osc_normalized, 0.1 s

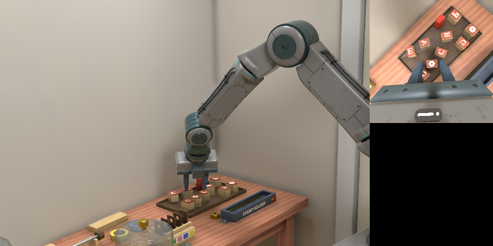R 661 89 71, 40 -27 -88, -56 -83 0, 40. Camera -575 1154 686, 74 -62 -25, -65 -76 -3

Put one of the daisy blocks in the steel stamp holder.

[0.020, -0.013, -0.042, 0.000, 0.000, 0.000, 0.31]
